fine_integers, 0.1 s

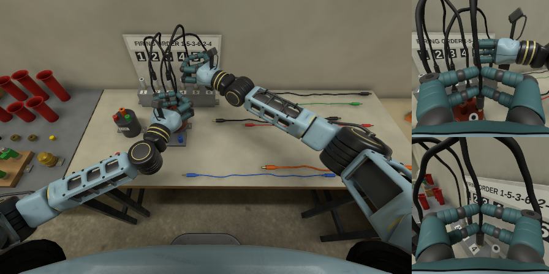R 662 69 206, 66 75 -1, 75 -66 0, 0, tips 19 -8 109, 19 8 109, -19 9 109, -19 -9 109. L 528 82 183, 96 -29 1, -29 -96 1, 1, tips 19 8 109, 19 -9 109, -19 -9 110, -19 9 109. Base. Head 0 57. Camera 124 1 571, 54 0 -84, 0 -100 0
66197,6937,20599,-17204,-7803,-17066,16,1855,-804,10878,1857,833,10863,-1857,907,10859,-1857,-899,10890,52768,8248,18343,20490,-2925,20763,89,1856,787,10905,1857,-922,10899,-1857,-866,10956,-1857,880,10924,0,0,0,16,9931

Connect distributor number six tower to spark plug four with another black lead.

68685,9577,20494,-17091,-7906,-17080,0,1855,88,10190,1857,-457,9783,-1857,-391,9767,-1857,397,9799,55229,8184,18353,21167,-1870,21245,0,1857,-239,10079,1857,585,9694,-1857,651,9697,-1857,-592,9721,10,-18,-1,-5,9931
